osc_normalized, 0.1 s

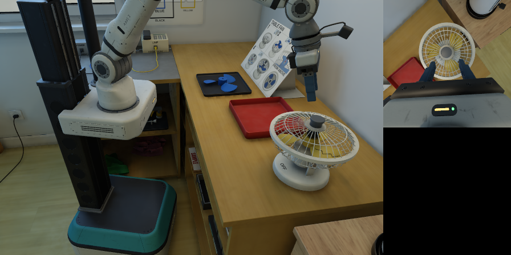R 707 -193 290, 33 -10 -94, -29 -96 0, 58. Base. Camera 464 -886 630, -10 81 -58, 99 13 2

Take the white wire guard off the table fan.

[0.045, -0.012, -0.076, 0.000, 0.000, 0.000, -0.06, 0.000, 0.000, 0.000]
